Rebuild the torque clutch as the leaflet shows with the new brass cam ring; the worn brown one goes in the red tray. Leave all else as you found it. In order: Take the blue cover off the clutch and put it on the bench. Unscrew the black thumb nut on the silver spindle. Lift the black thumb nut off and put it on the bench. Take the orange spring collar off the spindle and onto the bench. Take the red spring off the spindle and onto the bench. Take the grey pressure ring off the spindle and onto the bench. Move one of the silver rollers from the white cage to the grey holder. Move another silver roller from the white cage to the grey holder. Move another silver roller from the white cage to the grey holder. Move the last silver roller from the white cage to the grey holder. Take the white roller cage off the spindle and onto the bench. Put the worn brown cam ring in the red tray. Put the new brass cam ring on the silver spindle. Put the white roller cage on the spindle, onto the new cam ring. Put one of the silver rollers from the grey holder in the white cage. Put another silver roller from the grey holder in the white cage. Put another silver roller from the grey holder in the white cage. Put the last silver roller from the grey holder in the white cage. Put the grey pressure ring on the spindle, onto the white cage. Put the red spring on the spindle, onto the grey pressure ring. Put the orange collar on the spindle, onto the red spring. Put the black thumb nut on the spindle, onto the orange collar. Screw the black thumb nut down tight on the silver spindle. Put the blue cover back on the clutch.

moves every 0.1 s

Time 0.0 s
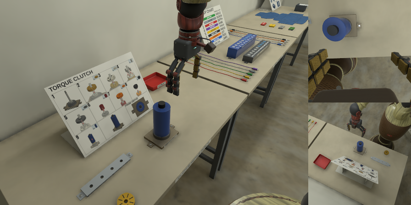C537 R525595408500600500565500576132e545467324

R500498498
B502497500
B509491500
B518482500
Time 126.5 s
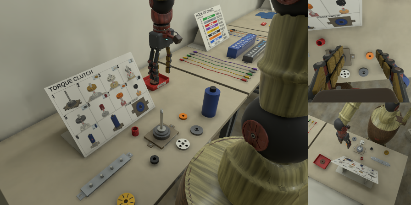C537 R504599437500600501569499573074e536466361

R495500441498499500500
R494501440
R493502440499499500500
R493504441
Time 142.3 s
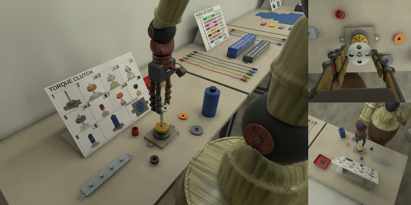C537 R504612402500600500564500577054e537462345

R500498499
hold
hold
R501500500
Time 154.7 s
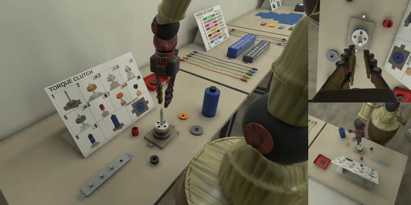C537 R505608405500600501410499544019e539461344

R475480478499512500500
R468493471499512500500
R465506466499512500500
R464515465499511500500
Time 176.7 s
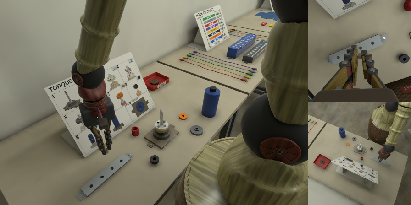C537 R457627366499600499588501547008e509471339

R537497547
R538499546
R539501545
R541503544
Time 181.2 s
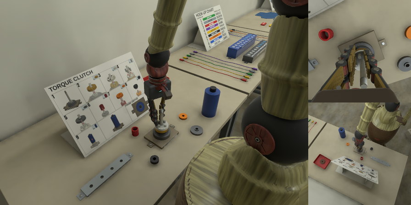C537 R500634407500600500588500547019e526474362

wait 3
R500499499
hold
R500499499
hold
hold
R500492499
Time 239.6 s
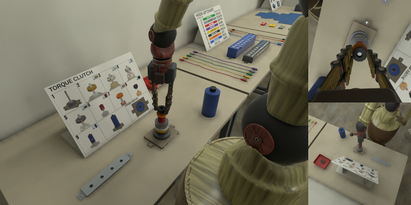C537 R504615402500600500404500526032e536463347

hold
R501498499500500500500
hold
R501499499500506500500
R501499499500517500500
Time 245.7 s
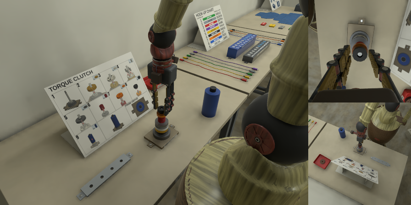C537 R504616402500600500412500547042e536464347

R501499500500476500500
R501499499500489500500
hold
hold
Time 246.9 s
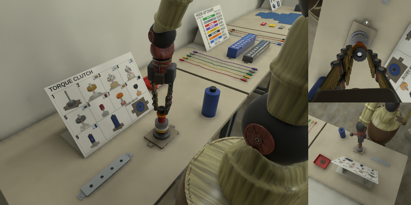C537 R504616402500600500404500527032e536464347

hold
hold
R501499499500510500500
R501499499500523500500
R501499499500536500500
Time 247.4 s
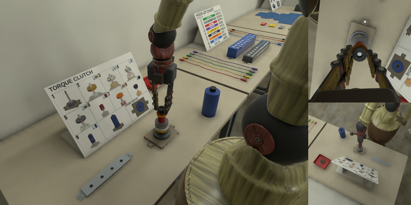C537 R504616402500600500409500542032e536464347

R501499499500545500500
R501499499500550500500
R501499499500551500500
R501499499500551500500
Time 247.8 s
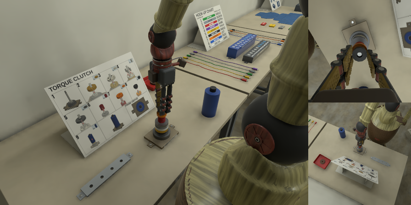C537 R504616402500600500457500590032e536464347

R501499499500551500500
R501499499500551500500
R501499499500551500500
R501499500500551500500
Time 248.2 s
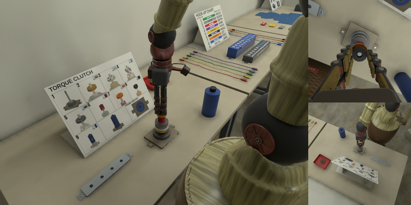C537 R504616402500600500530500596032e536464347

R501499500500551500500
R501499500500551500500
R501499500500548500500
R501499500500534501500
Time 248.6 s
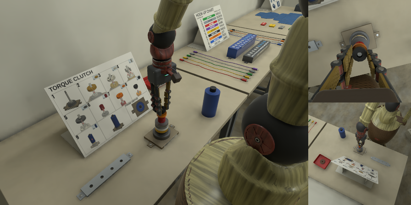C537 R504616402500600500586500551032e535464348

R501499500500518501500
R501499500500510500500
R501499500500509500500
R501499500500508500500
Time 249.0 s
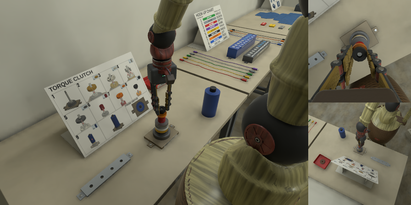C537 R504616402500600500595500532032e535464348

R501499500500508500500
R501499500500507500500
R501499500500506500500
R501499500500506500500
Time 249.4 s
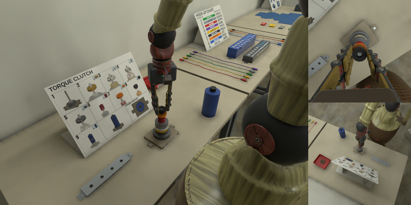C537 R504616402500600500598500522032e535464348

R501499500500506500500
R501499500500506500500
R501499500500508500500
R501499500500517500500
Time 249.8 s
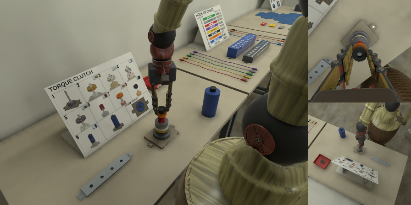C537 R504616402500600500599500512032e535464348

R501499500500526500500
R501499500500524500500
R501499500500517500500
R501499500501512500500
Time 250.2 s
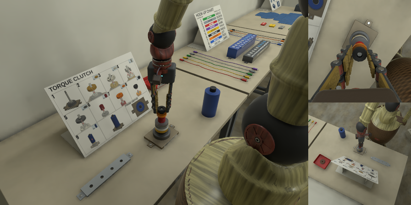C537 R504616402500600500598500481032e535464348

R501499500501511500500
R501499500500511500500
R501499500500511500500
R501499500500511500500
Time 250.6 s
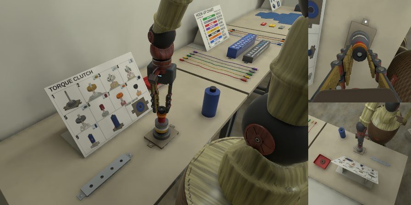C537 R503616402500600500594500465032e535464348

R501499500500512500500
R501499500500512500500
R501499500500511500500
R501499500500511500500
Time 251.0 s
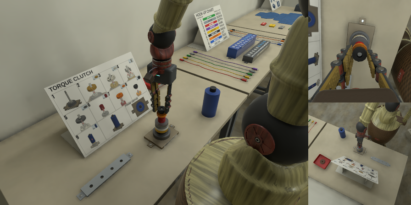C537 R503616402500600500586500450032e535464348

R501499500500513500500
R502499500500521500500
R502499500500528500500
R501499500500524500500
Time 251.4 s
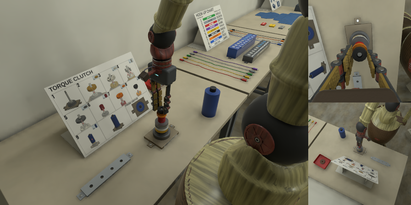C537 R503616402500600500568500427032e535464348

R501499500500490500500
hold
hold
hold
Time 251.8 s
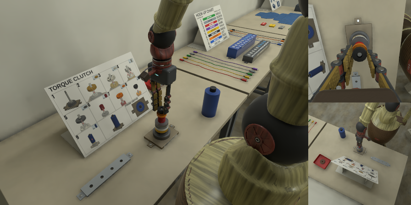C537 R504616402500600499574500433032e535464348

hold
R501499499500506500500
R501499499500514500500
R501499499500523500500
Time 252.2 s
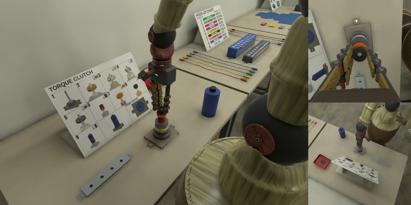C537 R504616402500600499565500424032e535464348

R501499499500529500500
R501499499500527500500
R501498499500520500507
R501498499500511500500
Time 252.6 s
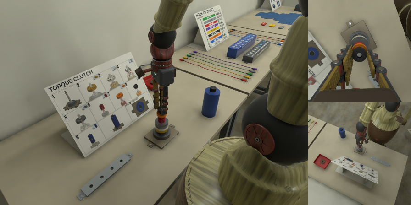C537 R504616402500600499537499407032e535464348

R500498499500505500514
R500498500500502500510
hold
R501499499
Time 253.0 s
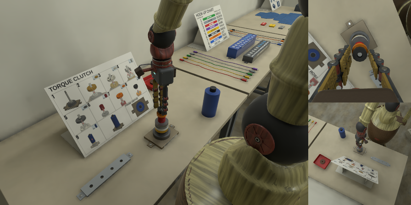C537 R503616402500600499535499406044e535464348

R501499499
hold
hold
hold
R501499499500500500506
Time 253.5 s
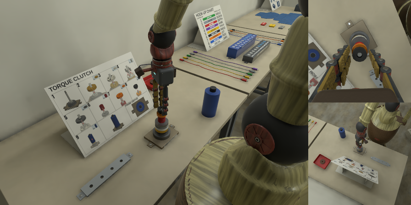C537 R504616402500600499535499406042e535464348

hold
hold
R501491500
R501483500500500500540
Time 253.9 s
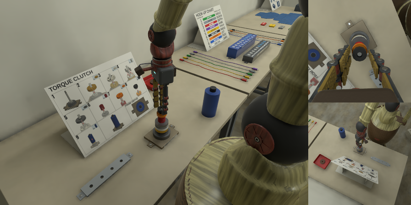C537 R504614402500600499535499406043e536463347

R504474502501496501540
R510470504500492500540
R519473510500484500535
R526482516500477500500
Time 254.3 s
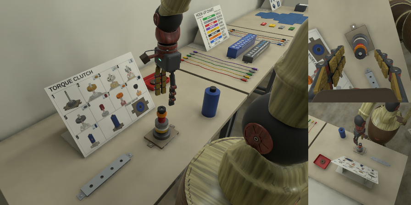C537 R509603405499600500550501413074e541459341

R531491519500470500500
R533495521500466499500
R534497521500465499500
R533499520501465499500
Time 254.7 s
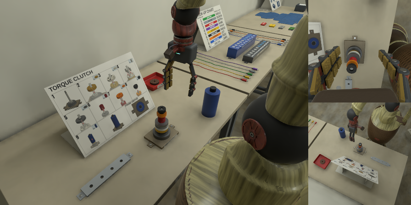C537 R522602414499600499585500447087e545459343

R533501520501465499500
R533502519501465499500
R533503519501465499500
R533504519501465499500
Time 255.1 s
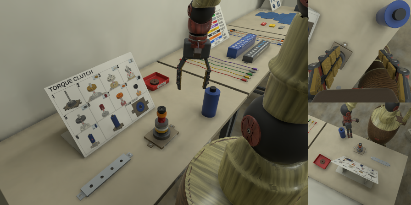C537 R536603423499600500600501496087e548461349

R532505519501465499500
R532504520501465499500
R532505519501464499500
R532505519501465499500
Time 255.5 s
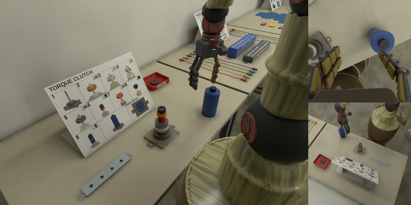C537 R550606432499600499589501546087e553463357

R532506518501469499500
R531506518500473499500
R524504514500480499500
R516503509501488499500
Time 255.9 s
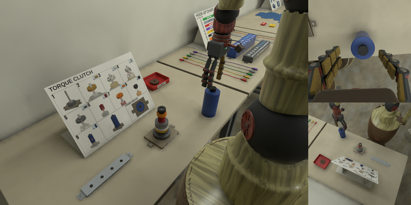C537 R561609439499600499567502574087e557467364

R508500503501495499500
hold
R500498499501500500500
hold
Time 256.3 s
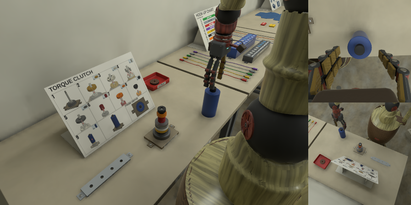C537 R562609440500600499565501576087e558467365

hold
R501504498
R500511498
R500522498
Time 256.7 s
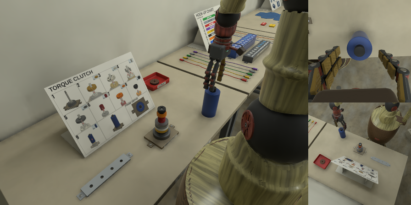C537 R562613440500600500565501576087e558469366

R500529499
R500528498
R500520498501500500487
R500511498
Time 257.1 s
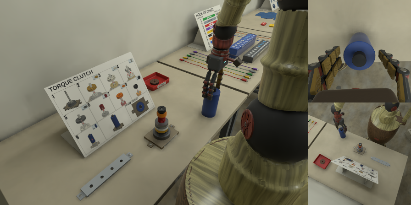C537 R562624440500600500565501576087e558474373

R500505498
hold
R500500499
R500499499500500500484
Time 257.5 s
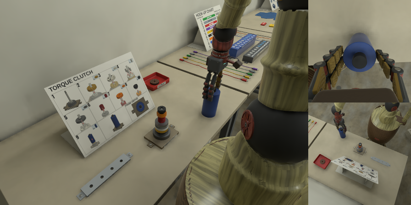C537 R562625440500600500565500576073e559475374

hold
hold
hold
hold
